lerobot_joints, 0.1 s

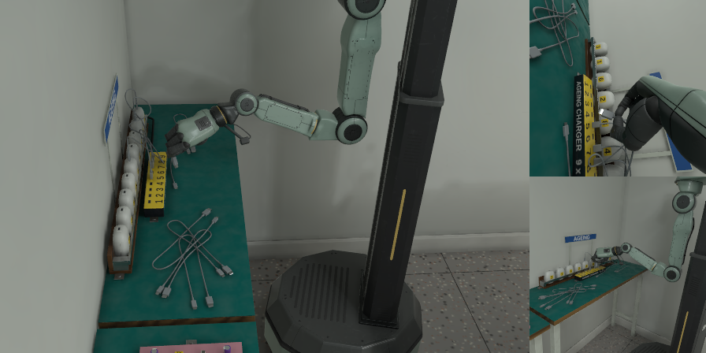R joints -20 -7 120 17 -47 -60, 572 214 122, 70 -4 -71, 36 88 31, 0, tips 22 46 129, 25 64 131, 8 53 76, -14 52 68. Torso joints 655. Base. Camera 91 1732 1114, 11 -82 -56, -99 -16 4
{"j1.pos": -19.5, "j2.pos": -7.1, "j3.pos": 120.0, "j4.pos": 16.7, "j5.pos": -47.2, "j6.pos": -60.2, "grip.pos": 0, "thumb_x.pos": 22.0, "thumb_y.pos": 46.5, "thumb_z.pos": 128.9, "index_x.pos": 24.9, "index_y.pos": 63.5, "index_z.pos": 131.5, "middle_x.pos": 8.3, "middle_y.pos": 53.5, "middle_z.pos": 76.0, "ring_x.pos": -13.7, "ring_y.pos": 51.5, "ring_z.pos": 67.8, "t1.pos": 655.0, "forward.pos": 0.0, "left.pos": 0.0, "turn_left.pos": 0.0}

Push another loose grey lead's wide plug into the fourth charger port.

{"j1.pos": -19.1, "j2.pos": -5.3, "j3.pos": 116.4, "j4.pos": 24.9, "j5.pos": -42.4, "j6.pos": -78.8, "grip.pos": 0, "thumb_x.pos": 23.3, "thumb_y.pos": 55.2, "thumb_z.pos": 124.6, "index_x.pos": 26.3, "index_y.pos": 54.5, "index_z.pos": 126.2, "middle_x.pos": 8.2, "middle_y.pos": 53.6, "middle_z.pos": 76.9, "ring_x.pos": -13.7, "ring_y.pos": 51.6, "ring_z.pos": 67.7, "t1.pos": 655.0, "forward.pos": 0.1, "left.pos": 0.0, "turn_left.pos": 0.0}
